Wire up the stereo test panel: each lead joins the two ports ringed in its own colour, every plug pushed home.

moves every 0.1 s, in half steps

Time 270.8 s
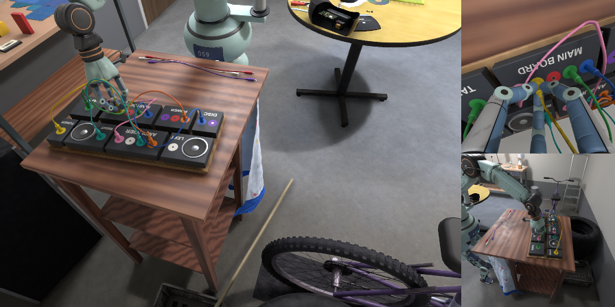C551 R403640414513597480551476417005t500491646i508507647m490507646e435546497

R500508500t500516490i477485483m522486484
R500500500t500510494i484489489m516490489
Rt500499498i497496496m504497496
R500496500t500492501i506502500m495502500
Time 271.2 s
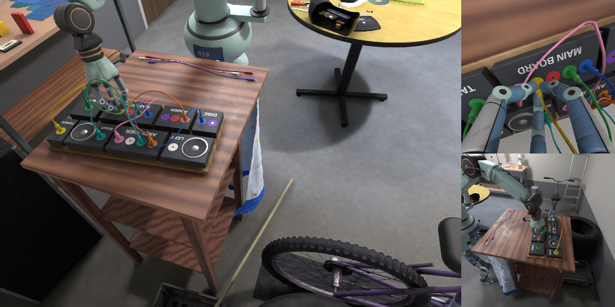C551 R403640414513597480551476417007t500489645i510507646m489507646e435546497

R500474502t500491501i508503500m494503500
R502444506t500491502i508503501m494503501
R511424515500502500500t500494501i504502501m497502501
R523414519502508498500t500499500i501501500m499500500
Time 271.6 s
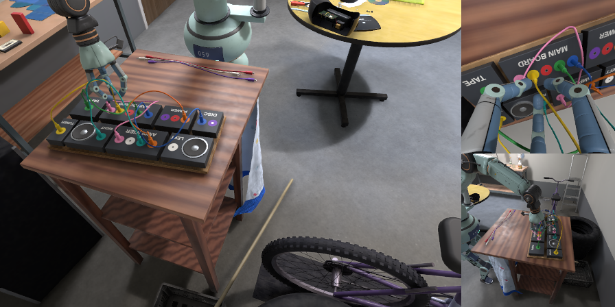C551 R405627416513597480549476416023t500479647i517509647m484510647e437541501

R540416529506522494500t500501500i499500500
R548430535508534495500t500502500
R531460524506524496500
R511486509
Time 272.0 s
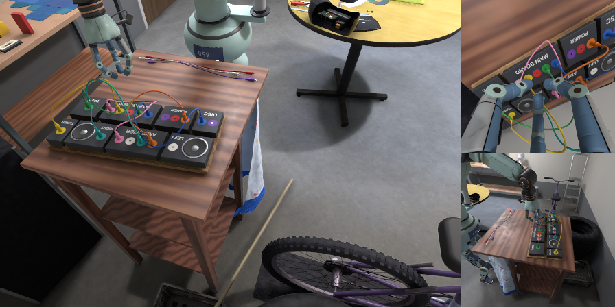C551 R413615422512598482533479408021t500481647i516509647m484509646e444531508

hold
hold
hold
hold
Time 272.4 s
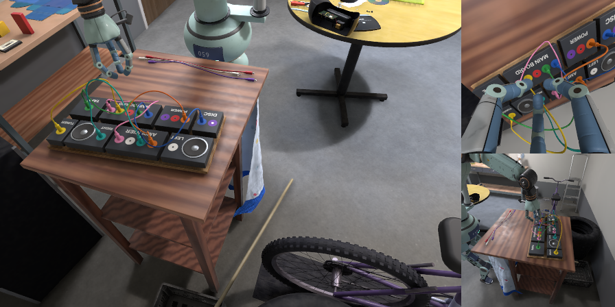C551 R413615422512598482533479408021t500481647i516509647m484509646e444531508

R515488511500506498500
R535478522502514498500
R550484533508530496500
R560496540512546493500
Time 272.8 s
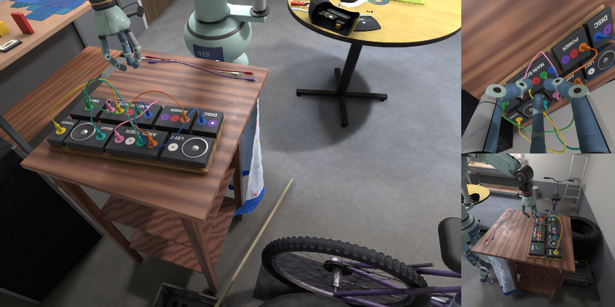C551 R419612426512598483521481404021t500481647i516509647m484509646e448526513

R568506542513552491500
R573510545513556489500
R577516549515556489500
R577520551515554491500
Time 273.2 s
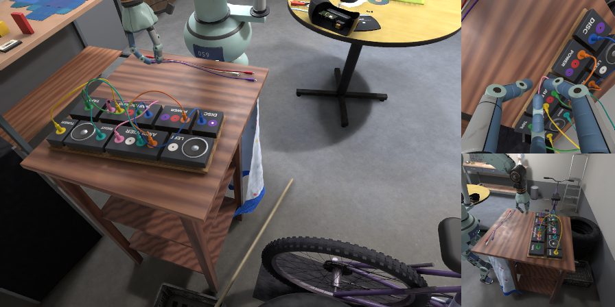C551 R435614436513598487479490403021t500481647i516509647m484509646e455520520

R579522551513552491500
R579524553513550491500
R577526551513548491500
R577530551513550491500
